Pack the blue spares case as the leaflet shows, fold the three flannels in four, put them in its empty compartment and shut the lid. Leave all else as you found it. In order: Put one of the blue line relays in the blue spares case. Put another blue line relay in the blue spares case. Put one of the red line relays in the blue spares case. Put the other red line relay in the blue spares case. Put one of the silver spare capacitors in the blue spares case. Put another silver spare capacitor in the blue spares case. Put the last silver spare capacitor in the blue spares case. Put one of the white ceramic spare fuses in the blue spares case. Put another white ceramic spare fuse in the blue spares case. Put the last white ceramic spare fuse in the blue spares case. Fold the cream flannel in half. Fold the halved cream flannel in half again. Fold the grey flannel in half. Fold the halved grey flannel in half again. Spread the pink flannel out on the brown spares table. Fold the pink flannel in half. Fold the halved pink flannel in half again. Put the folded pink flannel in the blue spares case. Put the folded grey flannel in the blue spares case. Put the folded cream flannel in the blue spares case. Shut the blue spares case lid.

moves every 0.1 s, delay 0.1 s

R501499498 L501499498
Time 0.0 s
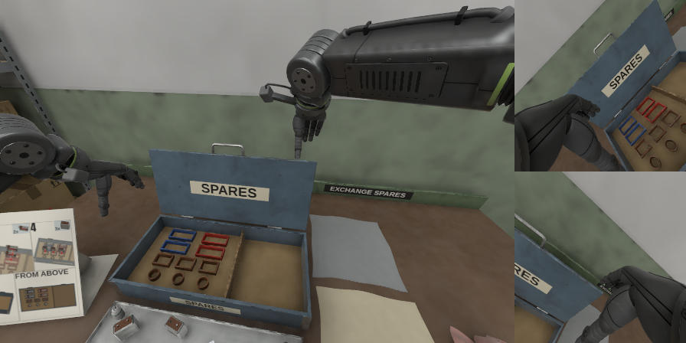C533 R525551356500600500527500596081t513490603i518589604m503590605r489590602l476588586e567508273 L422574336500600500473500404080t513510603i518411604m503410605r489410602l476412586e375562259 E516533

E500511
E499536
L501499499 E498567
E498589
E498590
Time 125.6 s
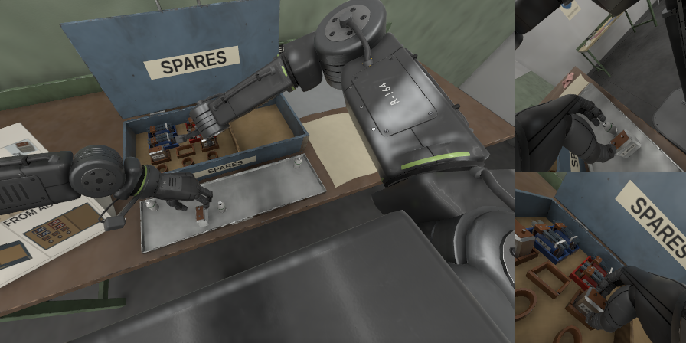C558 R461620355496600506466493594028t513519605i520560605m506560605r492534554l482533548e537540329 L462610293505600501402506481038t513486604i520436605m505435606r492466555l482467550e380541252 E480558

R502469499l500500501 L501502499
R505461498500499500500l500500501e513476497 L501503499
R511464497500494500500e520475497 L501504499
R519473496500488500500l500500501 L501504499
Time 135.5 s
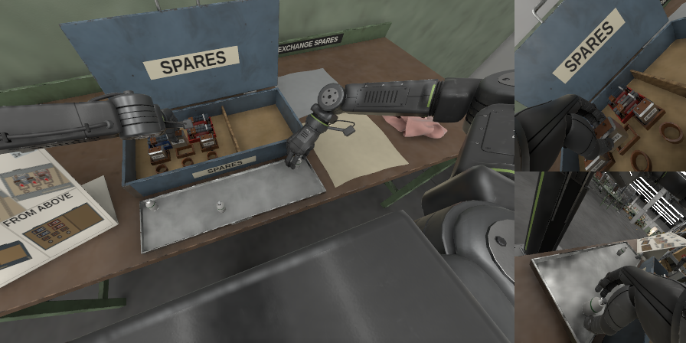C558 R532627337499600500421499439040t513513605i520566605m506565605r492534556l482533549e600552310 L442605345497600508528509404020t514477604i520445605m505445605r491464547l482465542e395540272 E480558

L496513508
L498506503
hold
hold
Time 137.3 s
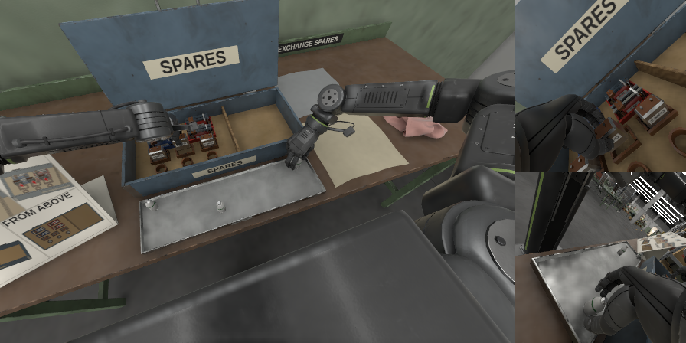C558 R532627337499600500421499439040t513513605i520566605m506565605r492534556l482533549e600552310 L440614349499600507532507406020t513478604i519445605m505445605r491464547l482465542e396545274 E480558

L499503499500500499500
hold
hold
hold
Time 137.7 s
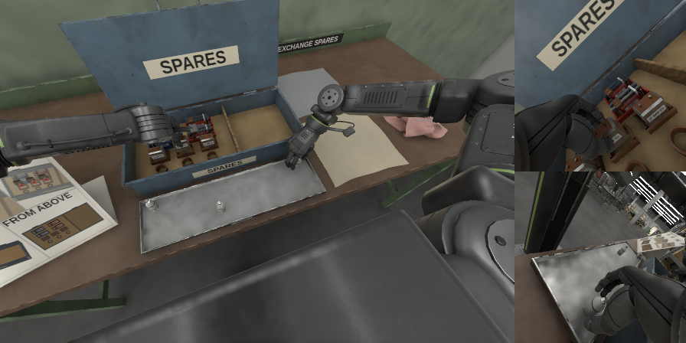C558 R532627337499600500421499439040t513513605i520566605m506565605r492534556l482533549e600552310 L440615349500600507532506406020t513478604i519445605m505445605r491464547l482465542e396546274 E480558

hold
L500500499
L500502499
L500503499t500480493m499509497
L499504498
L499504498
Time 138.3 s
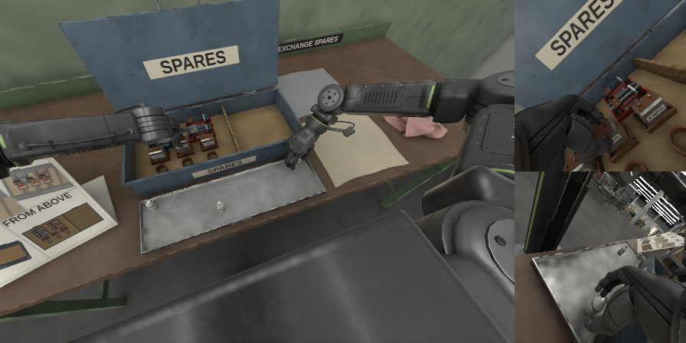C558 R532627337499600500421499439040t513513605i520566605m506565605r492534556l482533549e600552310 L440616349500600507532506406020t513477604i519445605m505445605r491464547l482465542e396546274 E480558

L499504498
L500505499e503500503
L500505499
L500505499
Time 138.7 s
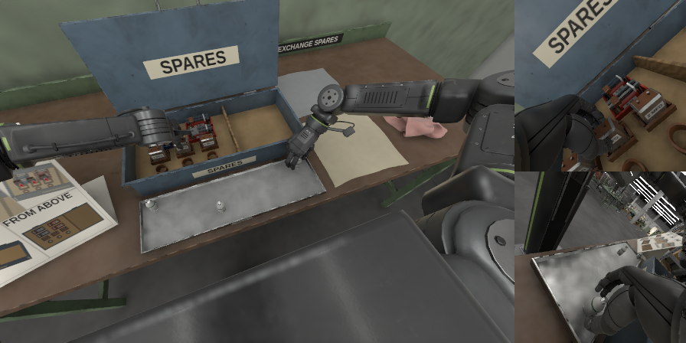C558 R532628337499600500421499439040t513513605i520566605m506565605r492534556l482533549e600553310 L440618349500600507532506406020t512477604i519445605m504445606r491464547l482465542e396547274 E480558

L499505499
L499504499
L499503499
L500502498
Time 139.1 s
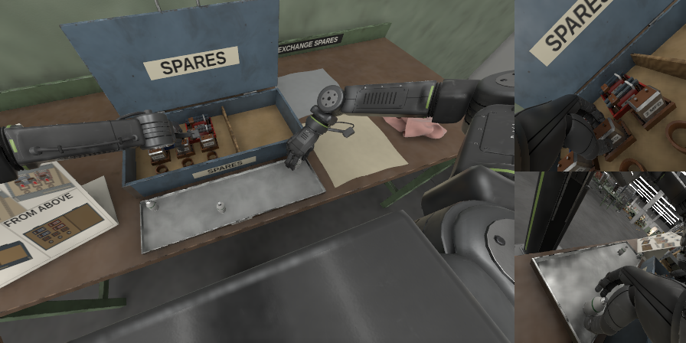C558 R532628337499600500421499439040t513513605i520566605m506565605r492534556l482533549e600553310 L440620349500600507532506405020t512477604i519445605m504445606r491464547l482465542e396548275 E480558

hold
hold
L499500499
hold
hold
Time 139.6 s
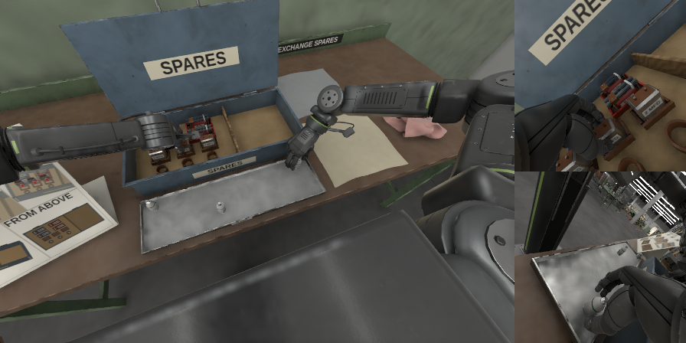C558 R532628337499600500421499439040t513513605i520566605m506565605r492534556l482533549e600553310 L440621349500600507532506406020t512477604i519445605m504445606r491464547l482465542e396549275 E480558

hold
Rt500506500i500495500m499495500 Lt501490497i500506498m500505498
Lt499500500i500501500m500501500
Rt500506500i500495500m500495500 Lt500501500i500499500m500499500
Rt500505500i500495500m500495500 Lt500501500i500498500m500498500
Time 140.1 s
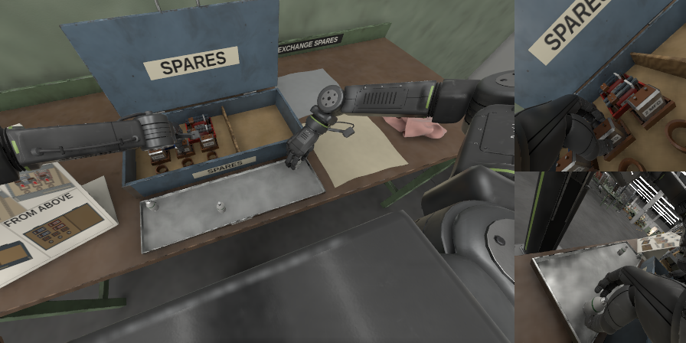C558 R532628337499600500421499439033t513517605i520563605m505562605r492534556l482533549e600553310 L440621349500600507532506406021t512478604i520445605m504444606r491464547l482465542e396549275 E480558

Rt500504500i500495500m500495500 Lt500501500i500497500m500497500
Rt500504500i500495500m500495500 Lt500502500i500497500m500497500
Rt500505500i500495500m500494500 Lt500502500
Ri500495500m500495500 Li500498500r500500501l500500501
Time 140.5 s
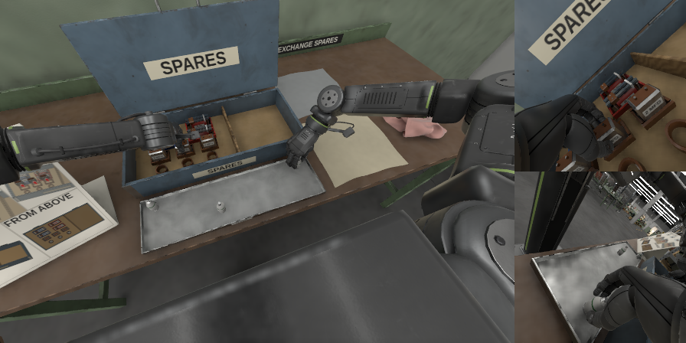C558 R532628337499600500421499439022t513522605i520557605m505556605r492534556l482533549e600553310 L440621349500600507532506406026t512480604i520442606m504441606r491464547l482465542e396549275 E480558

Rt500504500i500495500m500494500 Li500499500r500501504l500501503
Rt500505500i500494500m500494500 Lt501500500r500501503l501503503
Rt500501500i500494500m500499500 Lm501500500r500502505l500501503
Ri500494500m500500499 Lr500500503l501502503
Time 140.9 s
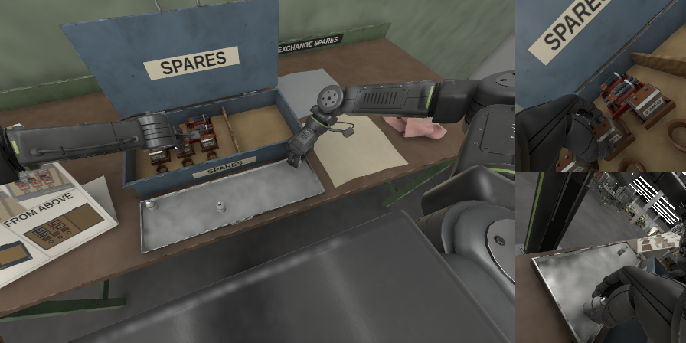C558 R532628337499600500421499439012t513525605i520550606m505551606r492534556l482533549e600553310 L440621349500600507532506406029t512481604i520440606m504440606r491465550l482467545e396549275 E480558

Rt500506498i499498499m500496498 Lr500499503
Rt501513496i499497498m500493497r500500498l501500499 Lr500500502l501501502
Rt501515496i499496498m500493498l501500498
Ri499495498r500500497 Ll500500501
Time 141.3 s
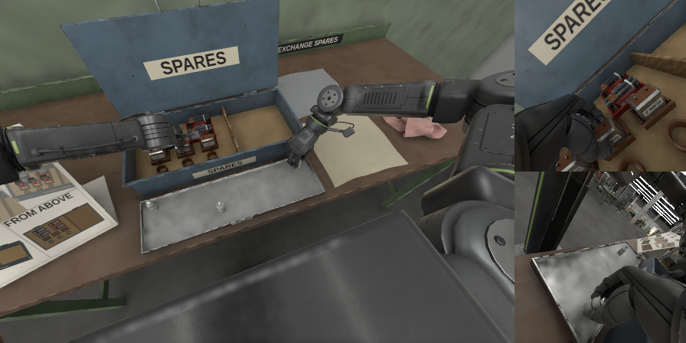C558 R532628337499600500421499439011t513526605i520549605m505550606r492534555l482533549e600553310 L440621349500600507532506406029t513481604i520440606m505440606r491465554l482468548e396549275 E480558

Rm499493497l500500498 Lr500500501
Rt501512496r500500498l500500498 Ll500500501
Rr500500498 Lr500501501
Ll500499501
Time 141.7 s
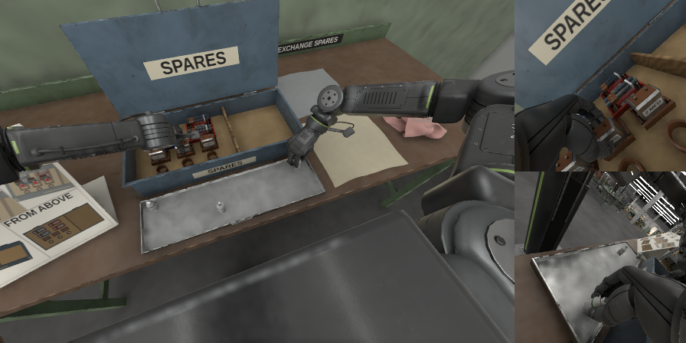C558 R532628337499600500421499439010t513527605i520549605m505550606r492534552l482533547e600553310 L440621349500600507532506406029t513481604i520440606m505440606r491465555l482468549e396549275 E480558

Rr500500498l500501498
hold
L500499499
R500496499r500501498l500501498 L500494499
R500492499 L500488499
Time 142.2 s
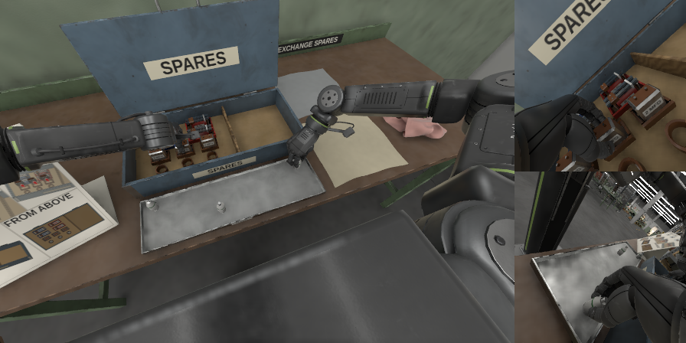C558 R532628337499600500421499439010t513527605i520549605m505550606r492533550l482534544e600553310 L440621349500600507532506406029t513481604i520440606m505440606r492466555l482467550e396549275 E480558

R500486499 L500478498
R499481499 L500471498
R499477499r500501499 L498466495500502500500
R499475499 L497467491500504500500e492479489
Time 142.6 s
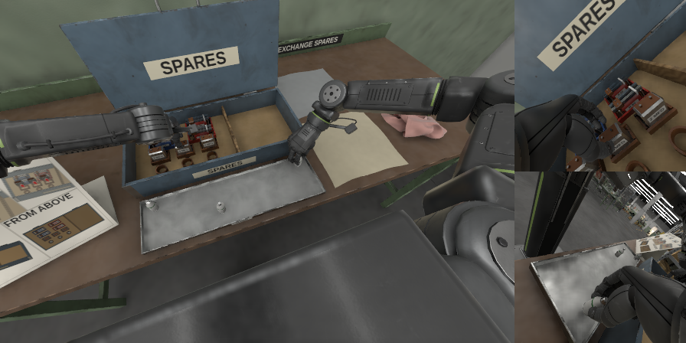C558 R532624337499600500421499439010t513527605i520549605m505550606r492534548l482535543e601552309 L440614349500600507532506406028t513481604i520440606m505440606r492466555l482467550e396546274 E480558

R500473499500501500500 L494472484500509500500
R500473498e503491496 L492479479500514501500
R500472498 L490484474500518501500
R499473499 L490487472500519501500
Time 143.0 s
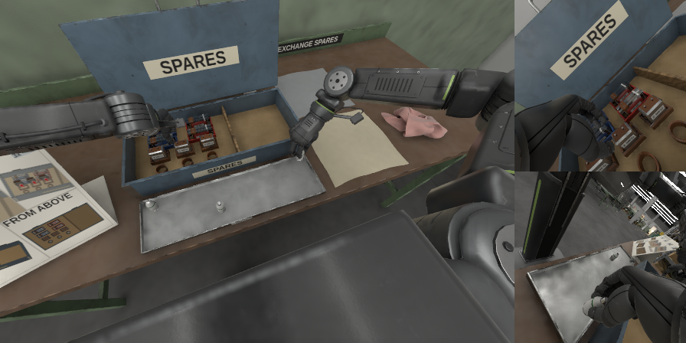C558 R532614337499600500420499440010t513527605i520549605m505550606r492535547l482535543e603549307 L438605343500600507519507402028t513481604i520440606m505440606r492466555l482467550e390539267 E480558

R500476499 L490490473500518501500
R500479499 L491491476500515501500
R500483499 L493493482500512501500
R500487499500501500500 L495494486500509500500
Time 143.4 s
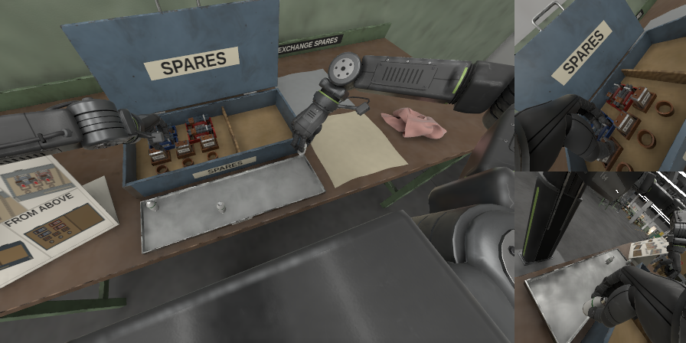C558 R532608337499600500420499440010t513527605i520549605m505550606r492535547l482535543e604548307 L435602336500600507502507400028t513481604i520440606m505440606r492466555l482467550e385537259 E480558

R500492499
hold
hold
Rt500512497m500493497r499501499
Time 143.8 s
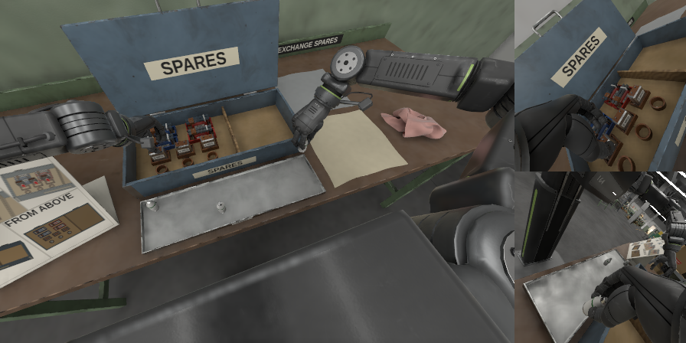C558 R532605337499600500420499440010t513527605i520549605m505550606r492535547l482535543e604547306 L434601333500600507496507400028t513481604i520440606m505440606r492466555l482467550e382537255 E480558

hold
hold
R495499499 L499500496500503500500t500505500i500495499m500494499
R490499499500501500500 L498500494500507500500
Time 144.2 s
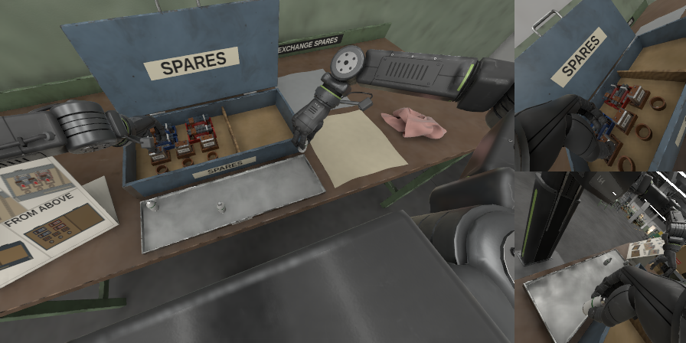C558 R532605337499600500420499440010t513527605i520549605m505550606r491536547l482535543e604547306 L434601333500600507496507400029t513481604i520440606m505440606r492466555l482467550e382537255 E480558

R482498500500502500500 L497500490499511501500i500496500
R476498500500503500500 L495500488499515501500
R471497500500504500500e482494516 L495501485499518501500t500501500
R467497501500504500500 L494501484499521501500
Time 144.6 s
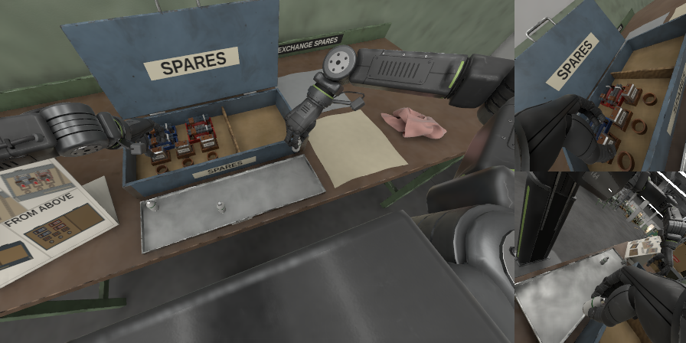C558 R525605338500600500418499443010t513527605i520549605m505550606r491536547l482535543e600546310 L433601330500600506481506402039t512486604i520435605m505434605r492466555l482467550e380536250 E480558

R465497501501505500500 L494501483499522500500e494496483
R465497501501505500500 L494501482499523500500e495494484
R465497501500505500500 L494500483499523500500
R465498501500504501500t500514495i498493497m500492496 L495500483499523501500
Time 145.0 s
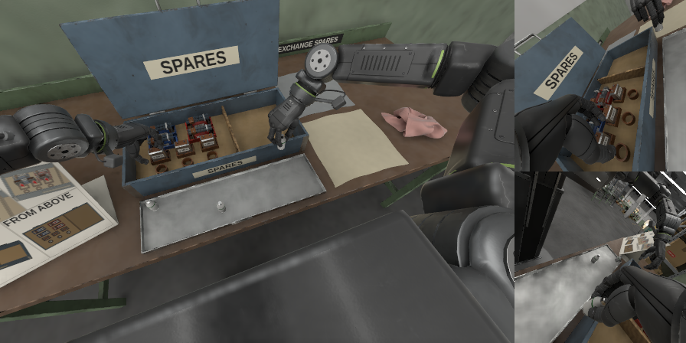C558 R514603339500600500415500447010t513527605i520549605m505550606r491536547l482535543e594543315 L431601325501600505456505410039t512486604i520435605m505434605r492466555l482467550e378534245 E480558

R465497501500504501500t500515495m500491496 L495501483499523501500
R465498501501505501500 L495501483499523501500
R465497501500505500500t501517495 L495501482499523501500
R465497501500505500500t501515495i499494498e473493514 L495501482499523501500
